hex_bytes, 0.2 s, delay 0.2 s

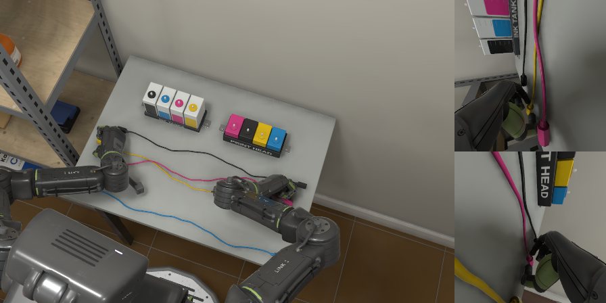R 192 1374 406, 67 63 -39, 51 0 86, 11, tips 17 27 106, 18 64 108, 6 43 74, -10 40 66, -22 40 59. L -357 1375 591, -70 62 34, -44 1 -90, 12, tips 17 -27 106, 18 -63 108, 6 -43 74, -10 -40 66, -21 -39 59. Base. Camera 1378, 1 93 38, 100 -1 0

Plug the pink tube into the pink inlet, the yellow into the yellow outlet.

800800800800800800F977F781E8017FC7EE801800800800800800800800800800800800800800800800F857FE7E28017FD811801800800800800800800800800800800800800
